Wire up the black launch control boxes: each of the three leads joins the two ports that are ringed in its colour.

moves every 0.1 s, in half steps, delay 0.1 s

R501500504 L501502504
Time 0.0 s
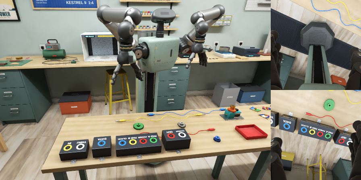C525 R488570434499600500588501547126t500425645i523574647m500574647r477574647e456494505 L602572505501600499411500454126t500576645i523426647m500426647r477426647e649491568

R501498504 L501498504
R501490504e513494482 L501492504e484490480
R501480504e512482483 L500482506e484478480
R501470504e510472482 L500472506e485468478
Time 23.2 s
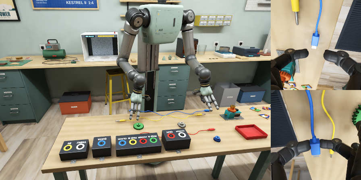C525 R494645472480598491512493401011t500483628i523578645m500512631r477578645e473582564 L627642491522597496488507599024t500522629i523397629m500480631r477398629e621585586

hold
hold
hold
hold
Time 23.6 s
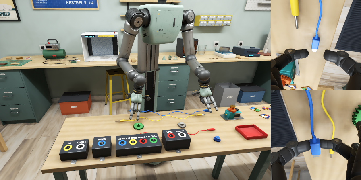C525 R494645472480598491512493401011t500483628i523578645m500512631r477578645e473582564 L626643491522597496488507599024t500522629i523397629m500480631r477398629e621585586

hold
L501502504
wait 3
L508516503499502501500
L516532502499506501500
L520546503500506500500
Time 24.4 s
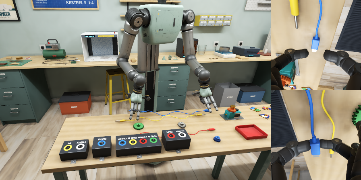C525 R494645472480598491512493401011t500483628i523578645m500512631r477578645e473582564 L627645491522598495489507599024t500522629i523397629m500480631r477398629e621585586

L521550502500506500500
L517546503500506500500
L508534503
L503528503
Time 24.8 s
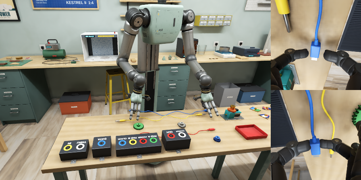C525 R494645472480598491512493401011t500483628i523578645m500512631r477578645e473582564 L631654491521598495493507600024t500522629i523397629m500480631r477398629e621585586

L500522503
L500520503
hold
Lt500501503
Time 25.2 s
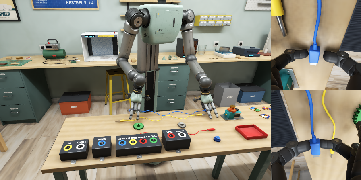C525 R494645473480598491512493401011t500483628i523578645m500512631r477578645e473582564 L631657491521598495494507600024t500522626i523397629m500480630r477398629e621584585

Lt500501504
Lm500501501
L496508501t500497503m500504501
L492502500
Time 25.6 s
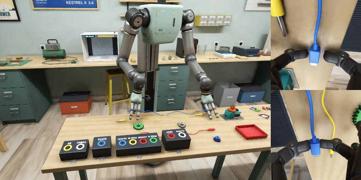C525 R494646472480598491512493401011t500483628i523578645m500512631r477578645e473582563 L631657491521598495494506600024t500522627i523397629m500480630r477398629e621584585

Lt500497502m500505500
L496506501t500497502m500505500
Lt500497501m500505500
Lm500505500
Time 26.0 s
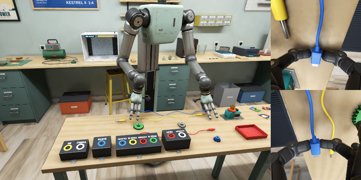C525 R494645472480598491512493401011t500483628i523578645m500512631r477578645e473582564 L630657490521598495494506600015t500518628i523397629m500486631r477398629e621585585

Lt500501500i500501501m500502498r500501501
Lt500500499i500505505m500505496r500505504
R501500501 Lt500499499i500506505m500506496r500506505
Lt500498500i500506505m500506497r500506505
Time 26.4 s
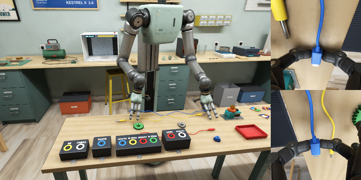C525 R494646472480598491512494401011t500483628i523578645m500512631r477578645e473582564 L630657490521598495494507600013t500518627i523399631m500487630r477400631e621584585

L498500504i500506505r500506505
L498494504i500506505m500505498r500506505
L501488504t500497500i500506505r500507505
L503482503t500497500i500506504m500503499r500507504
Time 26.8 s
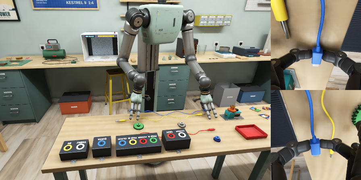C525 R494645472480598491512494401011t500483628i523578645m500512631r477578645e473582564 L630656490521598495494507600013t500519628i523405636m500488630r477407637e621585585

L503474503t500498500i500501501m500502500r500502501
L500466503i500498498r500501500
L500462503i500498499m500503499
L500466503i500499499r500499500
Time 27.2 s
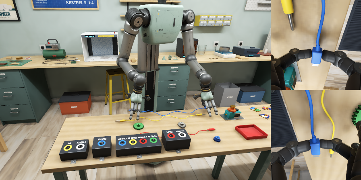C525 R494645472480598491512493401011t500483628i523578645m500512631r477578645e473582564 L630650490521598494494507600013t500518628i523408638m500487631r477411640e621585586

L501480504
hold
Li500501500r500498498
Li500501501r500496497
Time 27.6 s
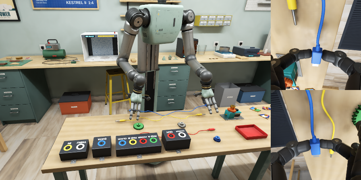C525 R494645472480598491512494401011t500483628i523578645m500512631r477578645e473582564 L630646491521598494494507600013t500518629i523407637m500487631r477410639e621585587

R501498501499502499500 L500498503t500498499m500505498r500497497
R501484501494504497500 L500482503493496501500t500495497i500502501m500509495r500501500
R506466500492510497500 L500462503486490502500t500491495i500502501m500514492r500504503
R509442497486516494500 L500438503479484504500i500503502m500514492r500507504
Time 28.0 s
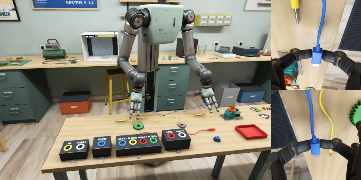C525 R494643472481598489510491401011t500483628i523578645m500512631r477578645e473582565 L630643490521597492492510599012t500518628i523409639m500488631r477409637e621585588

R513424493483520491500 L497422503472478505500t500490496i500506504m500514492r500507504
R520418489481524488500 L497420503469476505500i500507504r500506504
R530420483481524488500e527510485 L497424500469476505500t500489494i500505503m500518489r500507504
R539424474481524488500t500509495 L494430497470476506500i500503502m500517490
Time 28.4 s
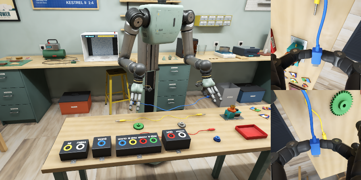C525 R498626470487597479493478403011t500483628i523578645m500512631r477578645e475582568 L629626490520595475475530592011t500517628i523415642m500488631r477415642e621586596

R548428466481524488500 L494436497471476508500t500491495i500503502m500515491r500503501
R555436462481522485500 L493442496473476509500i500502501r500502501
R561444462482520484500 L493446496473474509500i500500499r500502501
R566450460482520484500 L493452496471474510500i500499499
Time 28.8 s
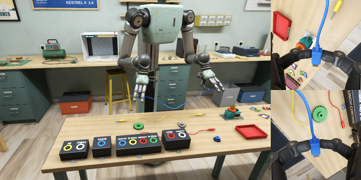C525 R508611462492594468474467409011t500483628i523578645m500512631r477578645e475583562 L627612488521589459457546578011t500517628i523418644m500488631r477420644e624585601

R572454457481520482500 L496456496470474512500i500501500
R575462457482518481500 L496462496473476512500i500504502
R575468457484516480500 L496468493474476513500
R578474457484514477500 L497472491474476516500
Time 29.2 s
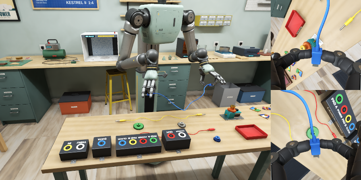C525 R524602452499590456457460419011t500483628i523578645m500512631r477578645e474584548 L626602486523581445440556557011t500517628i523420644m500488631r477422645e633582604

R578478460482514475500 L499476493474476516500
R575482466481514474500t500510494m500484491 L500480494473476515500e546482482
R569486471481512474500t500512493m500481489 L504484496473476515500e542482480
R563490477482510473500t500514492m500478486 L507488496474478516500e518492484
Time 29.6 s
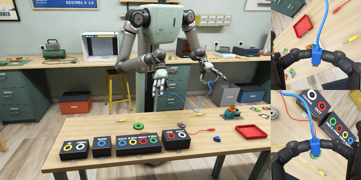C525 R540597443510583445441460430011t500483628i523578645m500512631r477578645e473583535 L626597484525571434424557533011t500517628i523421645m500488631r477422645e642579604

R559492481482508473500t500516490m500476483 L506490495474478519500t500490495i500501500m500516491e500500489
R556494486483508470500t500518488m500473480 L509494495474478519500t500491495m500515492e485508495
R553494492483508470500t500516490m500476483r500499500 L511496498473478518500
R547496497483506470500t500517488m500473480 L514498498471478519500
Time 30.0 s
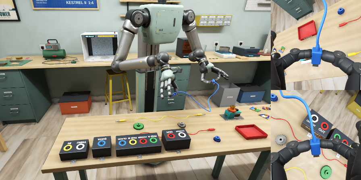C525 R552596437523572434429466439011t500483628i523578645m500512631r477578645e467579525 L627594482527561426413549509011t500517628i523422645m500488631r477422645e645577606

R541498500481506471500t500514491i500499500m500477485r500498501e495496491 L517500498471480519500
R537502504482508473500t500511493i500497501m500482489r500496502e501500499 L523502498473480518500
R531500504482508473500t500509495i500498501m500485492r500498501e508508512 L524504499473480518500
R528502507484508471500i500499500r500500499e509512524 L524504499471482519500
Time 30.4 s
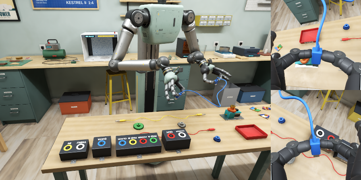C525 R560595436533557425420475446011t500483628i523576646m500512631r477575646e464576520 L631594480531549419408536486011t500517628i523422645m500488631r477422645e640579611

R524504508484508471500t500510494i500501499m500484490r500502499 L524504499470482517500
R522502509481508471500t500509495m500485492 L527506499470482517500
R520502509481508471500 L527506499470482517500
R518500508482506473500r500501500 L528506501468482516500
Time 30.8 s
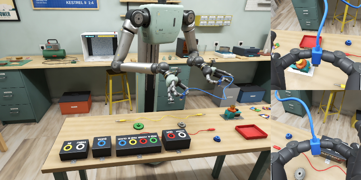C525 R565595436539539417412487453011t500483628i523577645m500512631r477576645e467579527 L637594479537535414407517467011t500517628i523422645m500488631r477422645e637580616

R517502509484506474500 L528506501470482515500
R514502509486506480500 L523506501476486512500
R510500507491504487500 L516504502483490508500
R505500506495502491500 L508504503490494504500
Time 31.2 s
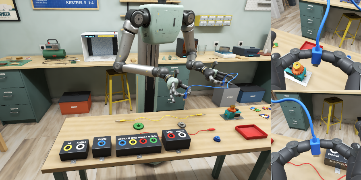C525 R568595437540524412409498458011t500483628i523577645m500512631r477577645e470582533 L642595479544522413411500455011t500517628i523422645m500488631r477422645e632581617

L503502503
hold
hold
hold
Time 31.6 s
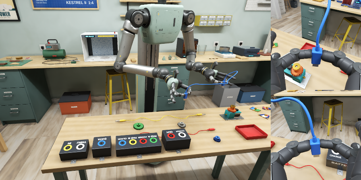C525 R568595437540521411409500459011t500483628i523577645m500512631r477577645e471582534 L642595479545520413411498454011t500517628i523422645m500488631r477422645e631582617

hold
hold
hold
hold
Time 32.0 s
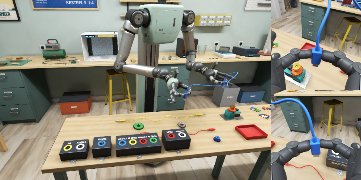C525 R568595437540521411409500459011t500483628i523577645m500512631r477577645e471582534 L642595479545520413411498454011t500517628i523422645m500488631r477422645e631582617

hold
B500496498
B499488495
B499479491
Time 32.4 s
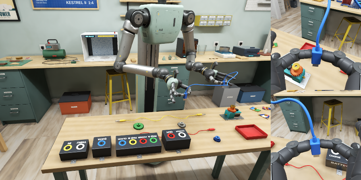C525 R567595437540521411409499459011t500483628i523577645m500512631r477577645e470582534 L641595478545520413411498454011t500517628i523422645m500488631r477422645e630582616

R494502500500500500500 L494500500500500500500 B499471488
B498463484
B497456481
B496451479
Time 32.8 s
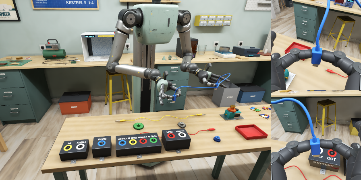C525 R547595430536521409407499463011t500483628i523577645m500512631r477577645e457582532 L624595467541521411409498458011t500517628i523422645m500488631r477422645e620582608

B496445477
B496440475
B496435472
B495433470
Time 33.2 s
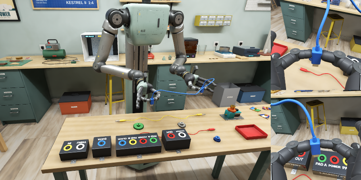C525 R514595421529521407405499470011t500483628i523577645m500512631r477577645e430581530 L593595453534521408407497465011t500517628i523422645m500488631r477422645e599582594

B495431469
B496431470
R504500504 B496431470
B496432471
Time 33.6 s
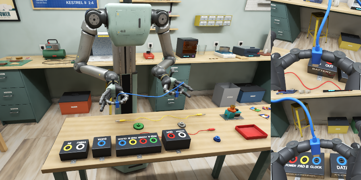C525 R470595413521521405402499478011t500483628i523577645m500512631r477577645e397581529 L552595437526521406404498473011t500517628i523422645m500488631r477422645e571582578

B496434472
B496438473
B496443475
B496449477
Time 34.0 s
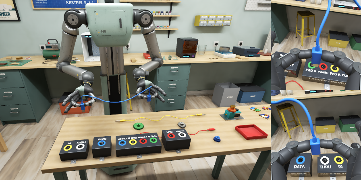C525 R429595409513521403401500487011t500483628i523577645m500512631r477577645e366581531 L512595426518521404402498481011t500517628i523422645m500488631r477422645e543582564

B497455480
B498461483
B499469487
B499476489
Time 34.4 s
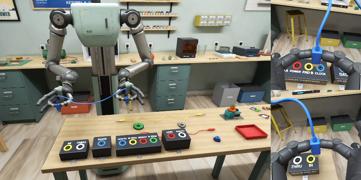C525 R401595408507521403400500492011t500483628i523577645m500512631r477577645e344581534 L486595421512521403401498487011t500517628i523422645m500488631r477422645e523582556

B499485493
B499493497
hold
hold
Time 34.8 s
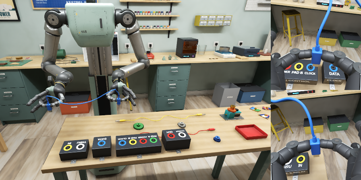C525 R393595408506521402400500494011t500483628i523577645m500512631r477577645e336581535 L477595420511521403401498489011t500517628i523422645m500488631r477422645e516582553

hold
hold
hold
hold
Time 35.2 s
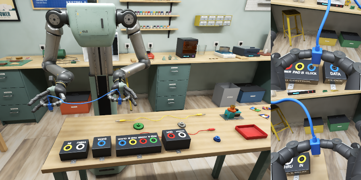C525 R394595408505521402400499494011t500483628i523577645m500512631r477577645e336581535 L478595420510521403401498489011t500517628i523422645m500488631r477422645e516582554

hold
hold
R503500492501500501500 L502512490497498506500
R505500476 L502528473495496510500
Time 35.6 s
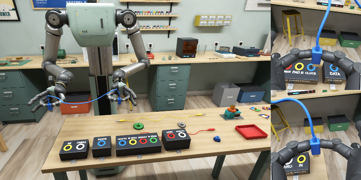C525 R394595408505522402400499494011t500483628i523577645m500512631r477577645e336581535 L478595420511520403401497489011t500517628i523422645m500488631r477422645e516582554

R510498455499500501500 L504548452494496508500
R513498438494498500500 L509562437494496505500
R514496427 L512572431497496500500t500490494m500516492
R512502428496500498500t500510495i500501500m500483490e536500422 L510576438500498494500t500488493m500519489e464504418
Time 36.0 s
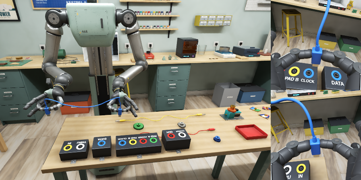C525 R396594397506520402400499494011t500483628i523577645m500512631r477577645e340582528 L480606407513517402401491486011t500517628i523422645m500488631r477422645e511584547

R512518440t500512493m500481487e539498428 L510582452503500492500t500486491m500522486e467500421
R510536455500502500500t500511493i500499500m500481488 L510584464505500490500t500484489m500524483
R505538476t500509495m500485491r500499500 L506570480t500482488m500527481
R502530493i500499500 L503548494502500496500t500481487m500529478
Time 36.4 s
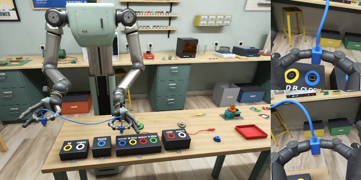C525 R398599384505519402400499495011t500483628i523577645m500512631r477577645e346583518 L482624397515518403401498485011t500517628i523422645m500488631r477422645e504585535

R500514503i500501500 L500524503t500482488m500527480
R500504506r500501500 L498508504t500486491i500503501m500523485r500502501
Lt500489493i500505502m500518489r500503501
Lt500491494i500503501m500515492
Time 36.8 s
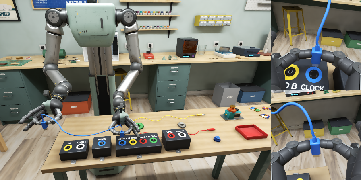C525 R398602383505519402400499495011t500483628i523578645m500512631r477577645e348583517 L482629396515518403401499485011t500516628i523424645m500488631r477422646e501585532

Li500500501r500501500
Li500498499
R499500501 L500498503
R497500503
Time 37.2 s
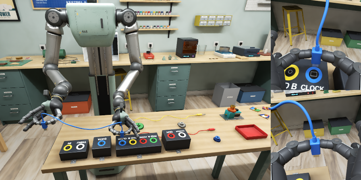C525 R398602383505519402400499495011t500483628i523578645m500512631r477577646e348583517 L482629396515518403401499485011t500517628i523425646m500488631r477424646e501585532

Li500498499r500498499
hold
hold
hold
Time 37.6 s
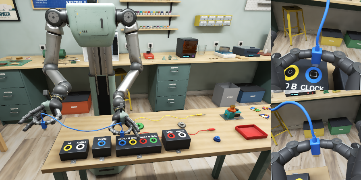C525 R398602383505519402400499495011t500483628i523578645m500512631r477577646e347583517 L482628396515518403401499485011t500517628i523423645m500488631r477423645e501585532

hold
hold
L500510506500498500500
L500522508501496499500
L498528510500496497500
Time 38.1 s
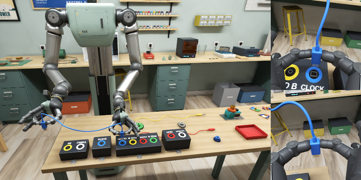C525 R398602383505519402400499495011t500483628i523578645m500512631r477577646e347583517 L482629396515518403401499484011t500517628i523423645m500488631r477423645e500585532

L500524508500496497500
L500514506
hold
hold
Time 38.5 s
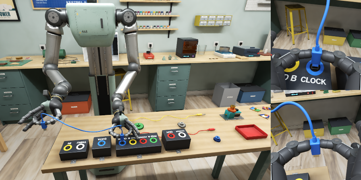C525 R398602383505519402400499495011t500483628i523578645m500512631r477577646e347583517 L482634397518519403402501482011t500517628i523423645m500488631r477423645e496585531

hold
L501502501
L501506501501500501500
L501510501
L503514503
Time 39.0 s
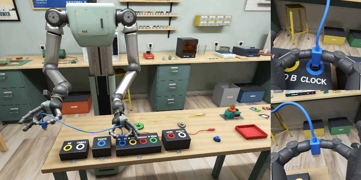C525 R398602383505519402400499495011t500483628i523578645m500512631r477577646e347583517 L482635397518519404402500482011t500517628i523423645m500488631r477423645e496585531

L501510504
L500502503500500497500
L500504503500500494500t500489494m500518489
L501506501502500490500t500487492m500521486
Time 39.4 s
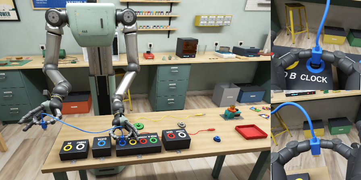C525 R398602383505519402400499495011t500483628i523578645m500512631r477577646e347583517 L482637397518519404402501482011t500517628i523423645m500488631r477422645e495585530

L501504501503500489500t500485491m500524484
L503504500502500490500t500484489m500526481
L504504504500500494500t500482488m500528479
L504504510t500481487m500529477
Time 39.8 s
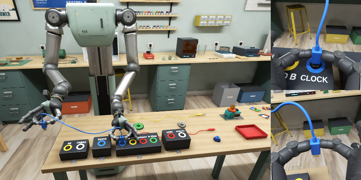C525 R397602383505519402400499495011t500483628i523578645m500512631r477577646e347583517 L482637397519519404402507482011t500517628i523423645m500488631r477422645e494585529

L504506507
L504508504
hold
hold
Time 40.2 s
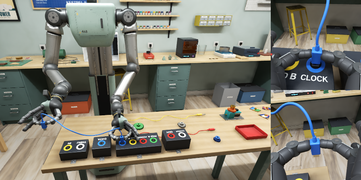C525 R397602383505519402400499495011t500483628i523578645m500512631r477577646e347583517 L482637397519519404402508482011t500517628i523423645m500488631r477422645e494585529

hold
hold
hold
L503504503
L500504500
